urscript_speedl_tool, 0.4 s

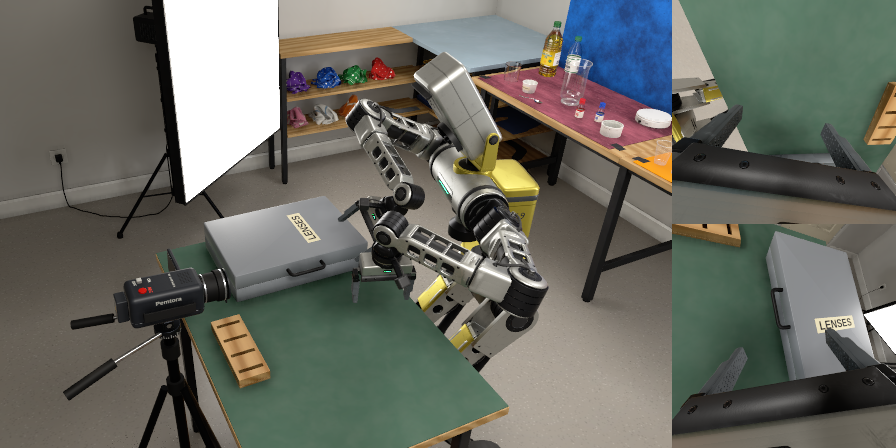R 69 948 1412, -64 74 20, -38 -53 76, 110. L 131 940 1167, -2 98 17, -99 0 -13, 110. Base. Camera 1130, 2 54 84, 100 -3 0

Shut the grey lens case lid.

speedl(in_tool([-0.005, 0.008, -0.028, 0.07, -0.02, 0.05]), a=5) # right
rq_move(0) # right
speedl(in_tool([0.007, -0.021, -0.007, 0.00, 0.01, 0.02]), a=5) # left
rq_move(0) # left
set_base([0.000, 0.000, 0.000])
